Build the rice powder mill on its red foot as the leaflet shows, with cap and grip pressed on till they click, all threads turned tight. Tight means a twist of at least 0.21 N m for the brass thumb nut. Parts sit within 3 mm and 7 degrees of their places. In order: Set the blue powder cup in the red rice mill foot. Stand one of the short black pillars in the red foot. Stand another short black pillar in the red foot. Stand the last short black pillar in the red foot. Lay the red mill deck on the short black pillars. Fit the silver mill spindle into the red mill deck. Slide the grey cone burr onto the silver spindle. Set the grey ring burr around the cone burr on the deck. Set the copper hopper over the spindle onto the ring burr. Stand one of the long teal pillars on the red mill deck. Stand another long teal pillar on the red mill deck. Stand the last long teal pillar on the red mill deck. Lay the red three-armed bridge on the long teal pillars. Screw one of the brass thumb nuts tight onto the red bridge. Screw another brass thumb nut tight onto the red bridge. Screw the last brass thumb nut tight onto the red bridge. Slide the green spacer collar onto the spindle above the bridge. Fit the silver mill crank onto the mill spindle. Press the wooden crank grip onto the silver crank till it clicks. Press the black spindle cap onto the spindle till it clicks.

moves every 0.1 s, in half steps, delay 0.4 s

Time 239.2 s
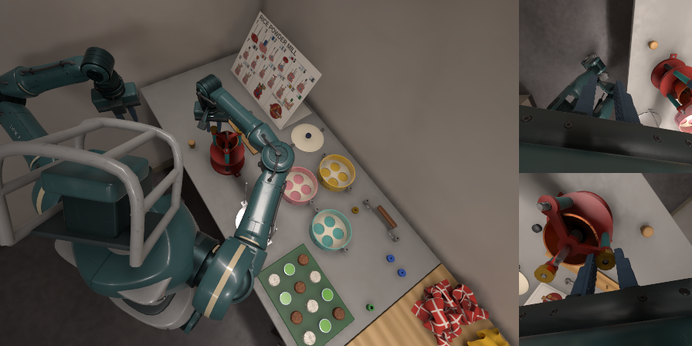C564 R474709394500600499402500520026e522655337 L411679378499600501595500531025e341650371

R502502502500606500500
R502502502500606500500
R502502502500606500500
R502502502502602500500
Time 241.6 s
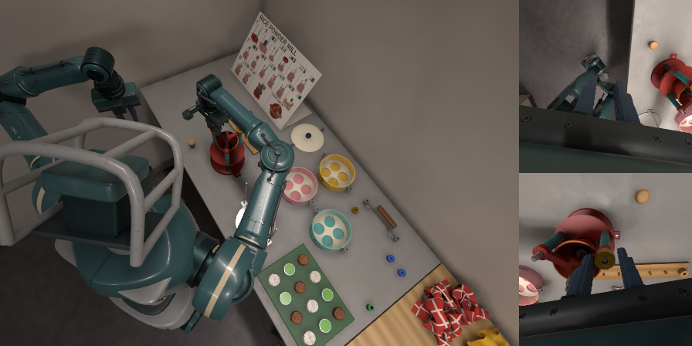C564 R474709394501600500416501554034e522655337 L411679378499600501595500531025e341650371

R500500500500394500500
R500500500500396500500
R500500500500396500500
R500500500500394500500
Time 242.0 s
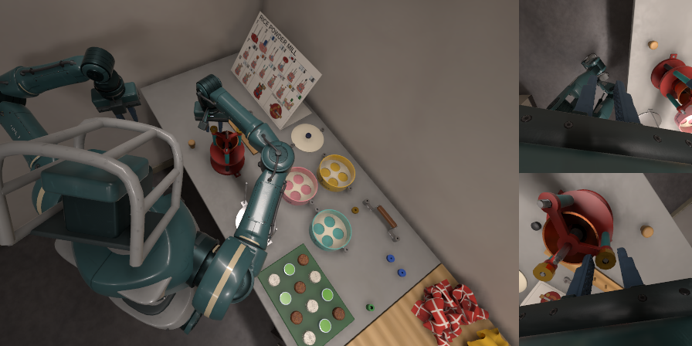C564 R474710394501600500402501479034e522656337 L411679378499600501595500531025e341650371

R500500500500394500500
R500500500500394500500
R500500500500394498500
R500500500500396498500
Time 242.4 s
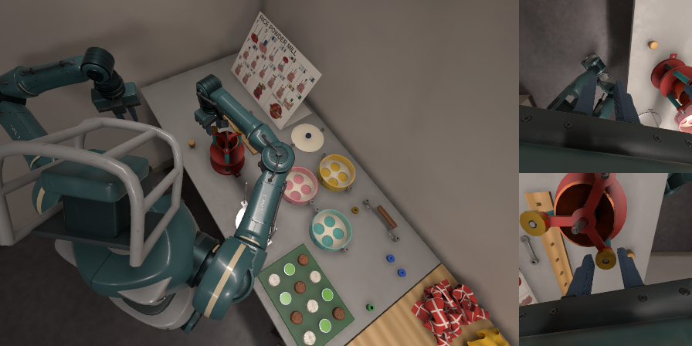C564 R474709394500600500445500417034e522657337 L411679378499600501595500531025e341650371

R500500500500396500500
R500500500500394500500
R500500500500394500500
R500500500500394500500
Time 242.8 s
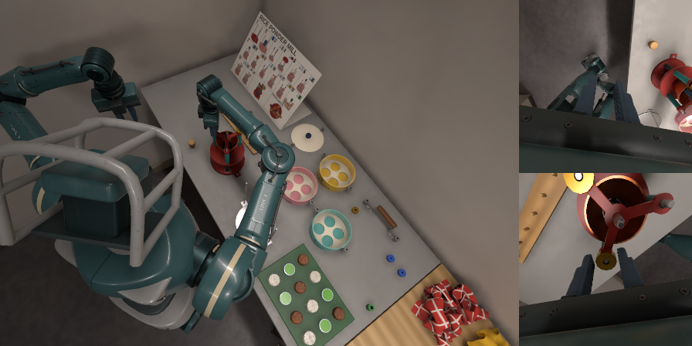C564 R474710394501600500520500402034e522657337 L411679378499600501595500531025e341650371

R500500500500394500500
R500500500500400498500
R500500500500424498500
R500500500500452500483
